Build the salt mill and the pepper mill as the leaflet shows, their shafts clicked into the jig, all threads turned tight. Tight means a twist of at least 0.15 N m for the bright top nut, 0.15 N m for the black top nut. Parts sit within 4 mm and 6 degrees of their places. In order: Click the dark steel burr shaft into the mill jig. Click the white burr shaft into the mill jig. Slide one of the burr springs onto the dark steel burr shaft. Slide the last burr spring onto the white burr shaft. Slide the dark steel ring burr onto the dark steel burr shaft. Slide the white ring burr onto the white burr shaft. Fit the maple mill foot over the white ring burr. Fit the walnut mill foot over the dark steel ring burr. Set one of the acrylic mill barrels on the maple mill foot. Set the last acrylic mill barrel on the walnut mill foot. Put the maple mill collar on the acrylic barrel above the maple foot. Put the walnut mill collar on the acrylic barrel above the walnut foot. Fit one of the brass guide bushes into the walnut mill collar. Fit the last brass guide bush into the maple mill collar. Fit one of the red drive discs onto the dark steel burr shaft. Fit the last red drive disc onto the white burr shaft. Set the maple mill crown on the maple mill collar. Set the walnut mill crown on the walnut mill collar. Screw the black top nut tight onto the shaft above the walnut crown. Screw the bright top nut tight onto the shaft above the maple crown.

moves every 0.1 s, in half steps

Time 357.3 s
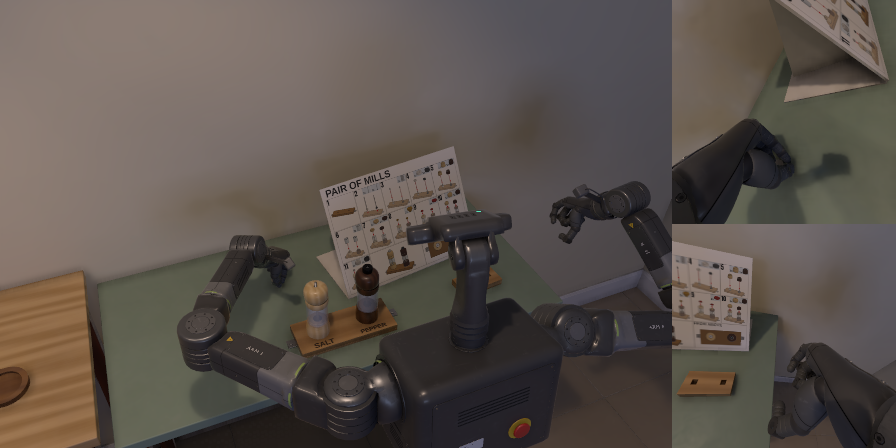C539 R636748542461592497493500600029t516517607i516577607m506543574r490540566l479540559e687746460 L459788540500600500460500409000t515460624i516445625m506457574r491460566l479461559e433733443

Lt500506500i500496500
L498498498t500512500i499490500
L496498497t500517499i499484499
Lt500519500i499481500
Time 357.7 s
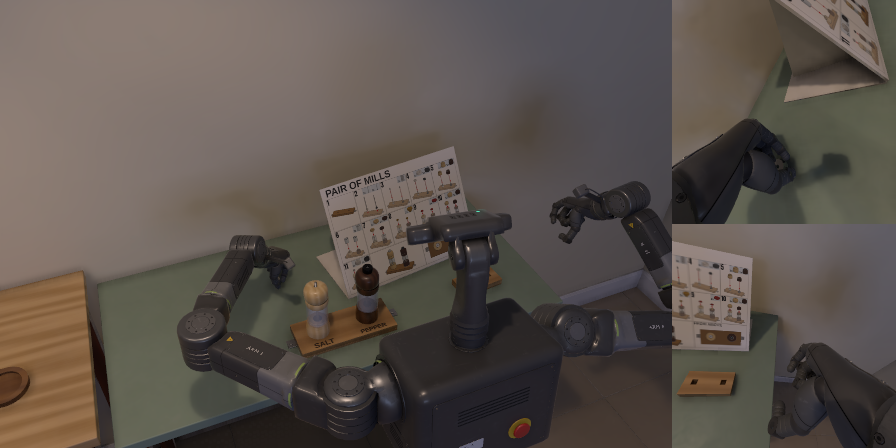C539 R636748542461592497493500600029t516517607i516577607m506543574r490540566l479540559e687746460 L459788540500600500459500409007t515469624i516437626m506457574r491460566l479461559e433733443

Lt500517500i499483500
Lt500511500
hold
hold
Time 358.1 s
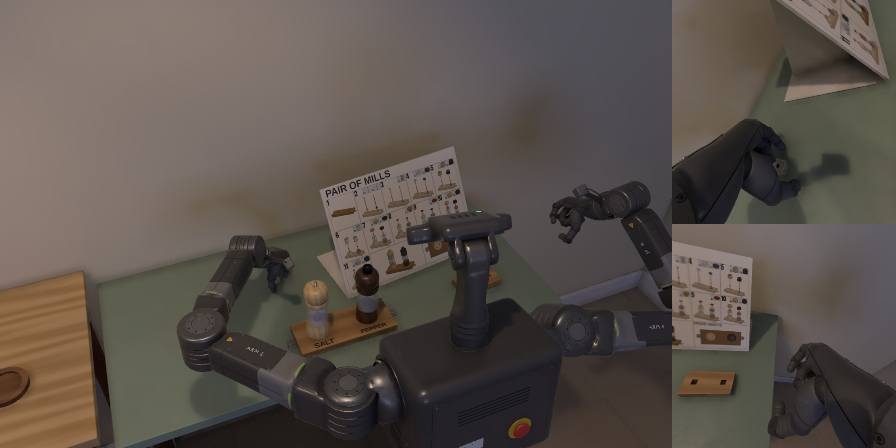C539 R636748542461592497493500600029t516517607i516577607m506543574r490540566l479540559e687746460 L459788540500600500460500409031t515485624i515421626m506457574r491460566l479461559e433733443

L498490500
L498478498
L500460498
L500448498
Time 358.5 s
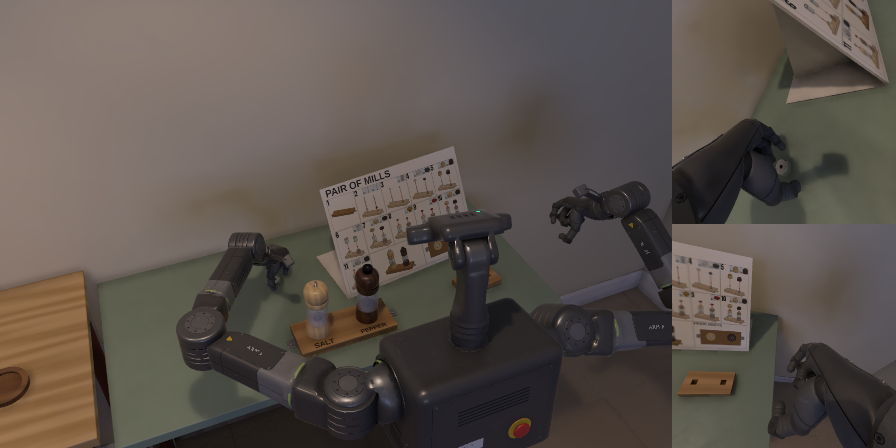C539 R636748542461592497493500600029t516517607i516577607m506543574r490540566l479540559e687746460 L459785540500600500460500409032t515486624i515421626m506457574r491460566l479461559e433732442

L500452500
L498466498
L498482498
L498488498
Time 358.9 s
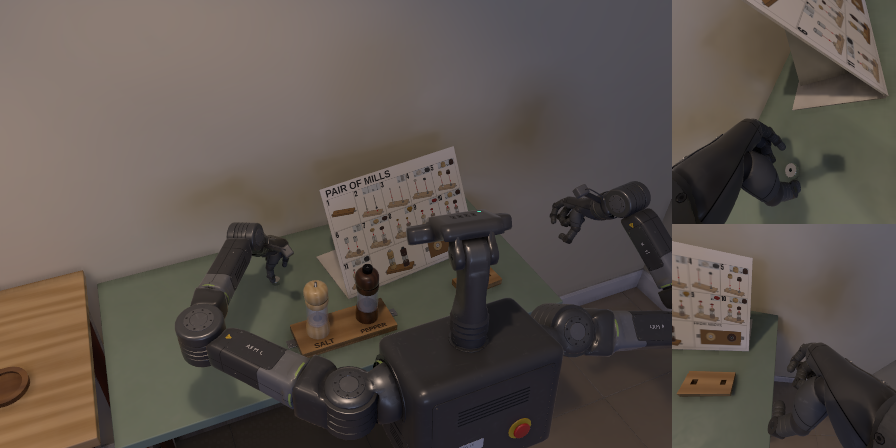C539 R636748542461592497493500600029t516517607i516577607m506543574r490540566l479540559e687746460 L459778540500600500460500409032t515486624i515421626m506457574r491460566l479461559e433729442

hold
hold
hold
L493500503
L486500508
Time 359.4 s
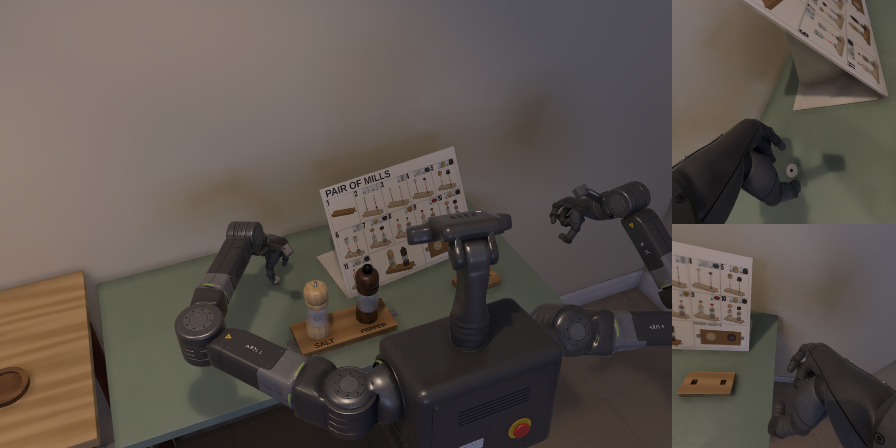C539 R636748542461592497493500600029t516517607i516577607m506543574r490540566l479540559e687746460 L458777540500600500459500409032t515486624i515421626m506457574r491460566l479461559e433729443

L480498511
L480498511
L487498506
hold
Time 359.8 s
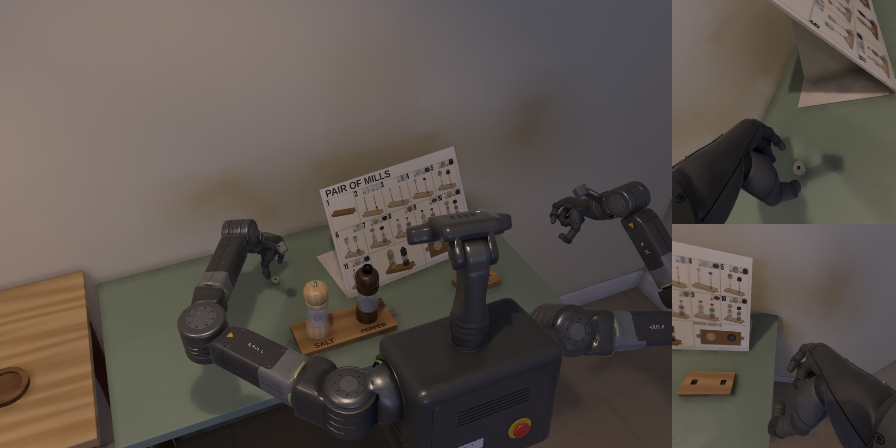C539 R636748542461592497493500600029t516517607i516577607m506543574r490540566l479540559e687746460 L455777543500600500460500409032t515486624i515421626m506457574r491460566l479461559e434730444

L498498500
hold
L498498498
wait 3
L498510498t500496500i500503500
L498524498t500493500i500505500
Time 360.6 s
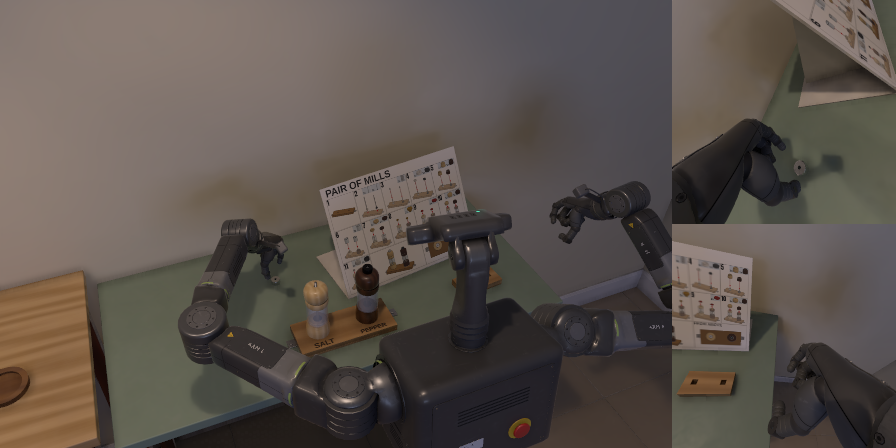C539 R636748542461592497493500600029t516517607i516577607m506543574r490540566l479540559e687746460 L455778543500600500460500409031t515485624i515421626m506457574r491460566l479461559e434730444

L499540496t500494500i500505500
L500544498t500495500i500506500e502514502
L500540498t500496500i500506500
L500528498i500506500
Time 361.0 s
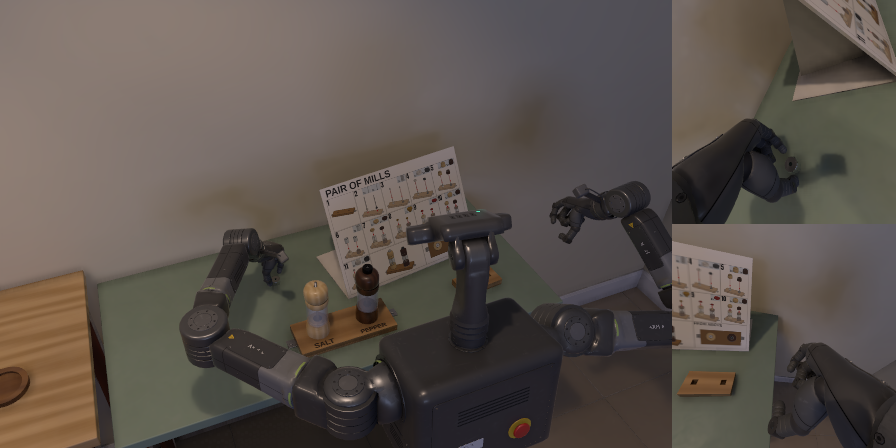C539 R636748542461592497493500600029t516517607i516577607m506543574r490540566l479540559e687746460 L455786543500600500460500409021t515478624i515428626m506457574r491460566l479461559e434733445

L499514496t500496500i500506500
Lt500496500i500506500
Lt500496500i500506500
Lt500496500i501506500
